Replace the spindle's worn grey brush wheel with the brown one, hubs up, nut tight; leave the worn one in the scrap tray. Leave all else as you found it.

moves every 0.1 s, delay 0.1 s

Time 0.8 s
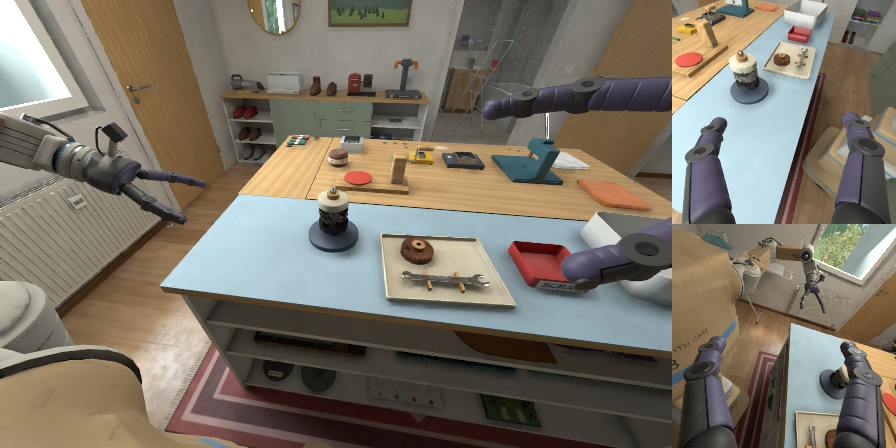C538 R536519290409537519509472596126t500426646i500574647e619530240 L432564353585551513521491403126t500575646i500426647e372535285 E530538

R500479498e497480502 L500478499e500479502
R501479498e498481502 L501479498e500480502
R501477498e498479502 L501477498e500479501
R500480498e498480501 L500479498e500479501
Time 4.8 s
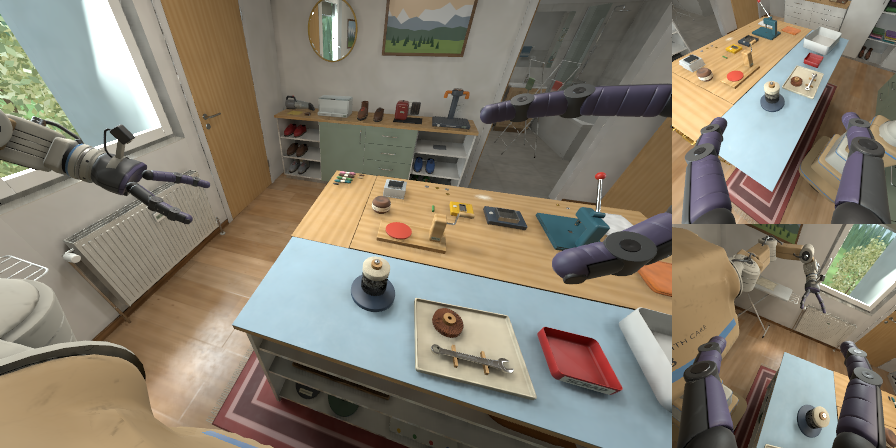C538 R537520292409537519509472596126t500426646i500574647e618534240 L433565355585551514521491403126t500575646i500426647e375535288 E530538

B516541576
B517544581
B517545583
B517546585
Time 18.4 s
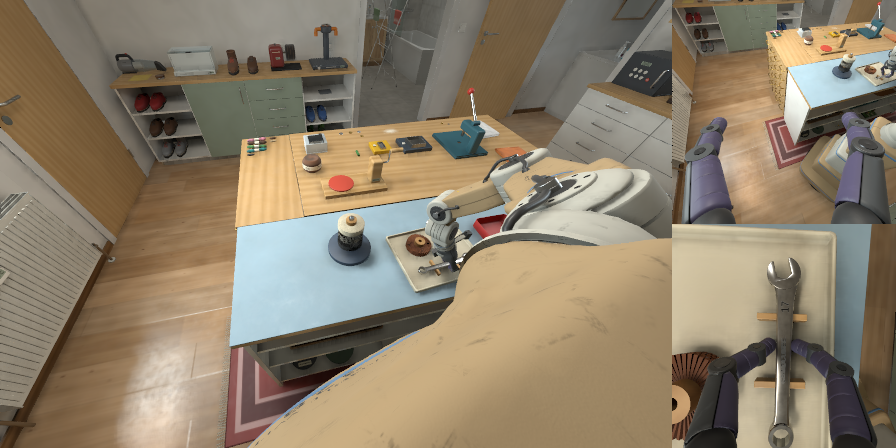C547 R601679368542590512527500404015t500482647i500514647e591571344 L365563212513551585599491490126t500575646i500426647e410534135 E458548

Rt500517493i500482491
Ri500480490
Rt500516494i500479490
R501503502t500515494
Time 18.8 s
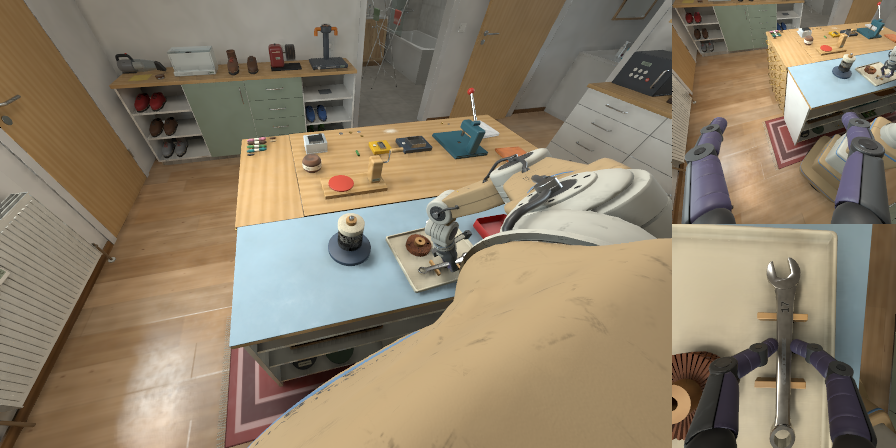C547 R601679368542590512527500404012t500486646i500514647e591571344 L365563212513551585599491490126t500575646i500426647e410534134 E458548

R501496502
R501488503
R501484504
R499483504
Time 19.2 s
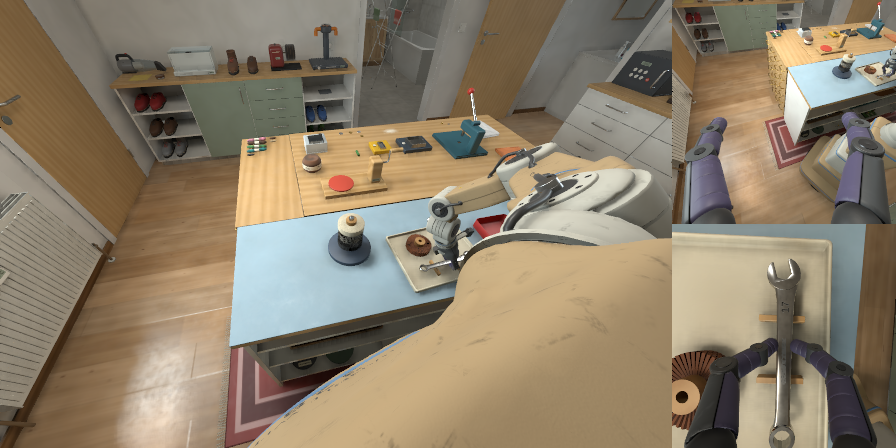C547 R601674368542590512527500404012t500486646i500514647e593567344 L365563212513551585599491490126t500575646i500426647e410534134 E458548

R497483506500499500500
R494483509499497500500
R487483515499494500500
R479482521499492500500
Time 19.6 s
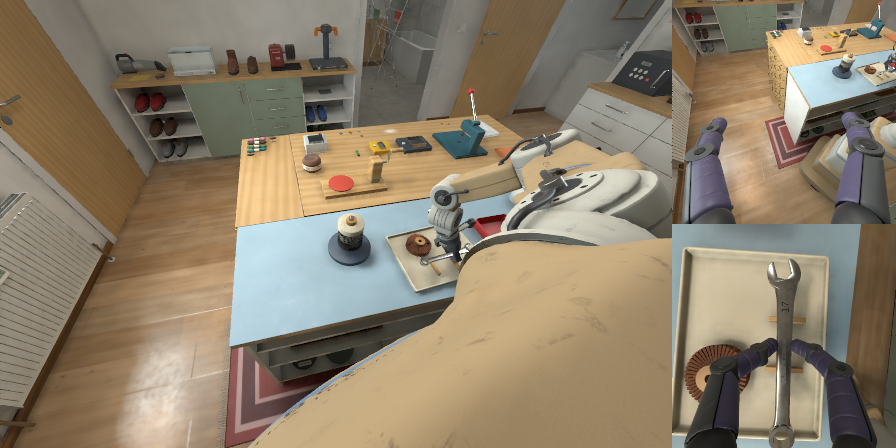C547 R596664372541590515533500406012t500486646i500514647e596562345 L365563212513551585599491490126t500575646i500426647e410534135 E458548

R473479525500489500500
R471477526499488499500
R469475526499488499500
R467475524499488500500
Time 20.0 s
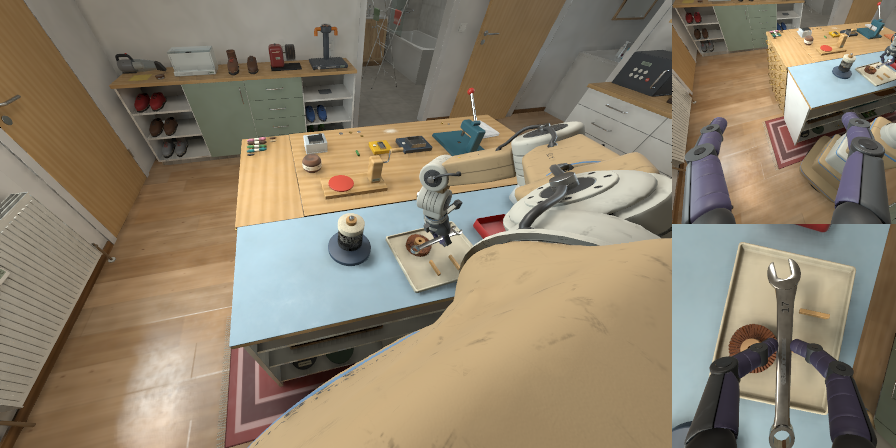C547 R584653382538590521549500413012t500486646i500514647e593559347 L365563212513551585599491490126t500575646i500426647e410534134 E458548

R466475521499487500500
R465474520500487500500
R464474516500487500500e484484512
R462475512499487500500e481475515
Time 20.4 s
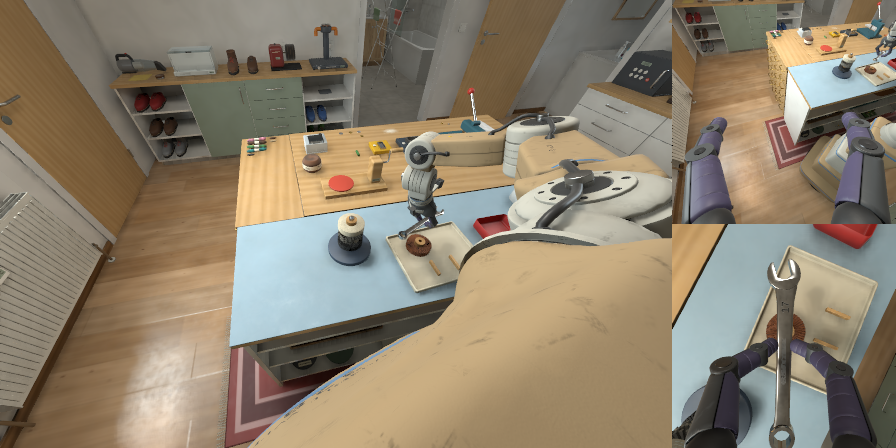C547 R571642388534590528563500423012t500486646i500514647e588556351 L365563212513551585599491490126t500575646i500426647e410534134 E458548

R460482506499488500500e473475516
R456490501499488500500e469481515
R453497496499487500500e465486514
R453500492499487500500e461489512
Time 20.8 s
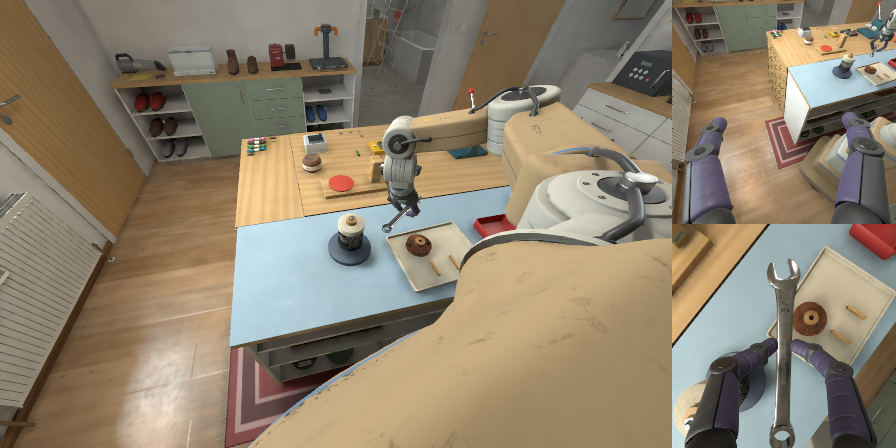C547 R550635387527590534578500438012t500486646i500514647e578548357 L365562212513551585599491490126t500575646i500426647e410534134 E458548

R453501487499487500500e456486511
R455501483499488500500e454483510
R458501478499488500500e451482508
R460501474499487500500e446480504
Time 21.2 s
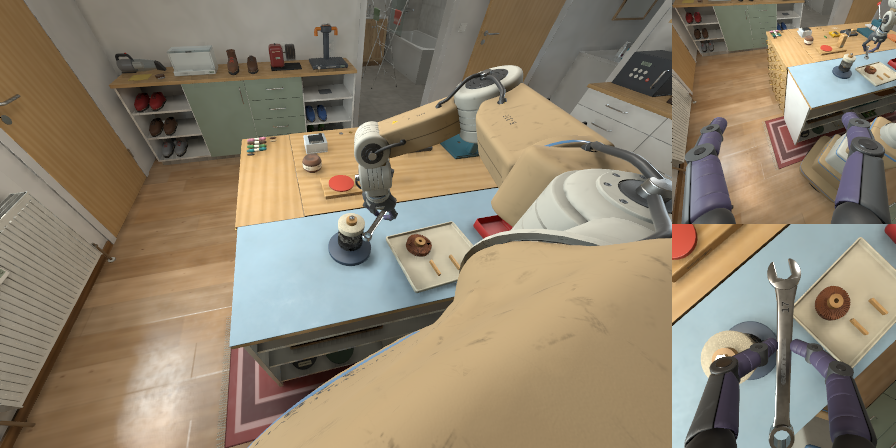C547 R534634380522590538587500451012t500486646i500514647e563543360 L365562212513551585599491490126t500575646i500426647e410534134 E458548

R465501473499488500500e444479500
R468501474499489501500e447482497
R476502479499491500500
R482502486499494500500e460491494
